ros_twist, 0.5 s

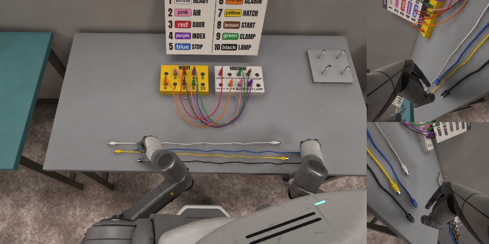R 389 -380 70, 1 -57 -82, 100 0 1, 9, tips 16 32 134, 17 69 135, 7 47 81, -11 43 71. L 388 275 70, -9 57 -82, -99 -14 0, 10, tips 16 -32 134, 16 -69 135, 7 -47 80, -11 -43 71. Base. Camera 107 113 1040, 40 1 -92, 2 -100 0

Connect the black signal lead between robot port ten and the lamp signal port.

right_twist: {linear: {x: -0.015, y: -0.012, z: -0.009}, angular: {x: -0.02, y: -0.01, z: 0.00}}
right_gripper: {position: 0.009}
right_thumb: {thumb_x: 0.000, thumb_y: 0.000, thumb_z: 0.000}
right_index: {index_x: 0.000, index_y: 0.000, index_z: 0.000}
right_middle: {middle_x: 0.000, middle_y: 0.000, middle_z: 0.000}
right_ring: {ring_x: 0.000, ring_y: 0.000, ring_z: 0.000}
left_twist: {linear: {x: -0.015, y: 0.003, z: -0.009}, angular: {x: 0.00, y: 0.00, z: 0.00}}
left_gripper: {position: 0.009}
left_thumb: {thumb_x: 0.000, thumb_y: 0.000, thumb_z: 0.000}
left_index: {index_x: 0.000, index_y: 0.000, index_z: 0.000}
left_middle: {middle_x: 0.000, middle_y: 0.000, middle_z: 0.000}
left_ring: {ring_x: 0.000, ring_y: 0.000, ring_z: 0.000}
cmd_vel: {linear: {x: 0.000, y: 0.000}, angular: {z: 0.000}}
